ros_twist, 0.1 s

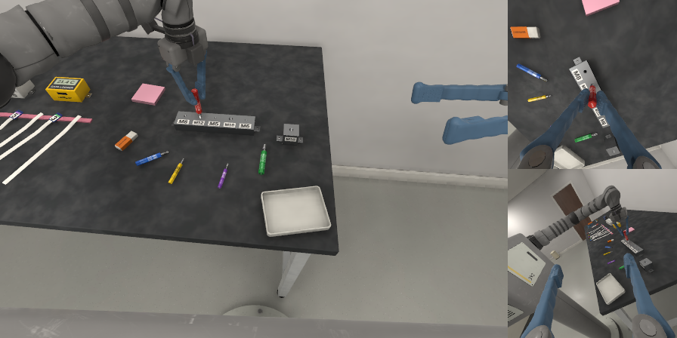R 388 -248 295, 9 98 -19, 92 -15 -35, 124. L 631 170 99, 0 0 -100, 78 -62 0, 12. Camera 91 2 565, 56 2 -83, 3 -100 0

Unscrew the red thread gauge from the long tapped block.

right_twist: {linear: {x: 0.000, y: 0.000, z: 0.000}, angular: {x: 0.00, y: 0.00, z: 0.00}}
right_gripper: {position: 0.124}
left_twist: {linear: {x: 0.000, y: 0.000, z: 0.000}, angular: {x: 0.00, y: 0.00, z: 2.28}}
left_gripper: {position: 0.000}
